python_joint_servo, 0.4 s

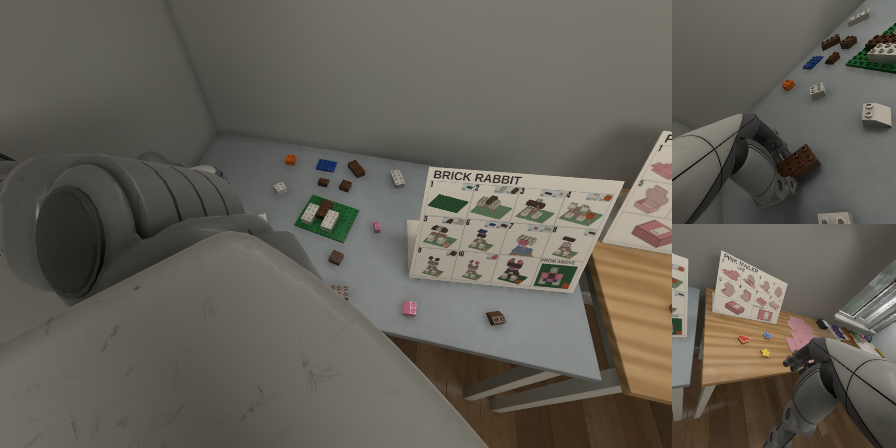R joints 23 46 -4 125 40 -100 34, 588 -381 355, 0 0 -100, 100 -2 0, 104, tips 9 -10 133, 25 112 135, 7 113 135, -11 113 131. L joints -50 59 6 89 60 -12 14, 148 768 31, 0 0 -100, -89 -47 0, 25, tips 15 -31 134, 24 -73 135, 6 -72 135, -11 -45 61. Torso joints 829. Base. Head 55 55. Camera 94 61 767, 33 47 -82, 82 -57 0
right.servo_j([0.402, 0.809, -0.065, 2.186, 0.702, -1.741, 0.589])
right.gripper.move(0.104)
right.move_thumb(0.009, -0.010, 0.133)
right.move_index(0.025, 0.112, 0.135)
right.move_middle(0.007, 0.113, 0.135)
right.move_ring(-0.011, 0.113, 0.131)
left.servo_j([-0.873, 1.031, 0.106, 1.548, 1.041, -0.201, 0.240])
left.gripper.move(0.025)
left.move_thumb(0.015, -0.031, 0.134)
left.move_index(0.024, -0.073, 0.135)
left.move_middle(0.006, -0.072, 0.135)
left.move_ring(-0.011, -0.045, 0.061)
torso.move(0.829)
base.move(0.000, 0.000, 0.000)
head.move(0.959, 0.961)

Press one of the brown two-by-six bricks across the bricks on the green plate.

left.servo_j([-0.902, 0.956, 0.239, 1.700, 0.880, -0.363, 0.352])
left.gripper.move(0.010)
left.move_thumb(0.020, -0.072, 0.114)
left.move_index(0.022, -0.050, 0.127)
left.move_middle(0.005, -0.051, 0.125)
left.move_ring(-0.011, -0.047, 0.060)
